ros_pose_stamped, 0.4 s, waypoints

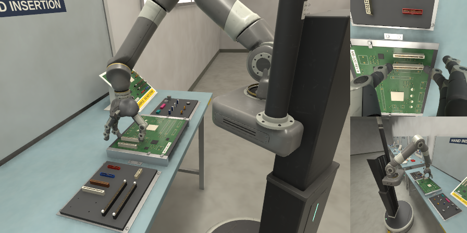R 470 322 80, 0 1 -100, 83 56 0, 79, tips 0 -53 176, 30 94 176, 0 49 178, -30 94 176. Base. Camera -322 658 575, 72 -53 -45, -61 -79 -6
pose: {position: {x: 0.4699, y: 0.3225, z: 0.0796}, orientation: {x: -0.469, y: -0.883, z: -0.002, w: 0.002}}
gripper: {position: 0.0791}
thumb: {thumb_x: 0.0000, thumb_y: -0.0533, thumb_z: 0.1759}
index: {index_x: 0.0303, index_y: 0.0942, index_z: 0.1763}
middle: {middle_x: 0.0000, middle_y: 0.0491, middle_z: 0.1779}
ring: {ring_x: -0.0303, ring_y: 0.0942, ring_z: 0.1763}
base: {forward: 0.0000, left: 0.0000, turn_left: 0.000}

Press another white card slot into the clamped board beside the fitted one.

pose: {position: {x: 0.4703, y: 0.3227, z: 0.0775}, orientation: {x: -0.469, y: -0.883, z: -0.006, w: 0.001}}
gripper: {position: 0.0643}
thumb: {thumb_x: 0.0000, thumb_y: -0.0398, thumb_z: 0.1746}
index: {index_x: 0.0303, index_y: 0.0940, index_z: 0.1763}
middle: {middle_x: 0.0000, middle_y: 0.0297, middle_z: 0.1750}
ring: {ring_x: -0.0303, ring_y: 0.0940, ring_z: 0.1763}
base: {forward: -0.0003, left: 0.0000, turn_left: 0.000}
